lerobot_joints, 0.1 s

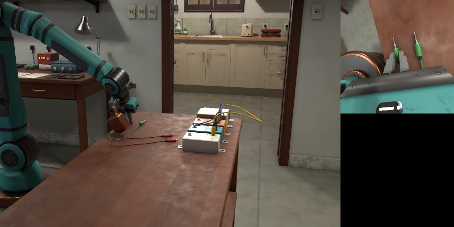R joints -26 -7 131 36 58 78, 432 304 17, -16 47 -87, 95 31 -1, 13. Camera 1442 -791 452, -56 78 -26, 81 59 0
{"j1.pos": -26.1, "j2.pos": -7.5, "j3.pos": 130.8, "j4.pos": 35.7, "j5.pos": 57.9, "j6.pos": 78.4, "grip.pos": 11}

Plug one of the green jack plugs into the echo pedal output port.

{"j1.pos": -26.6, "j2.pos": -8.7, "j3.pos": 128.5, "j4.pos": 33.1, "j5.pos": 60.4, "j6.pos": 80.8, "grip.pos": 0}
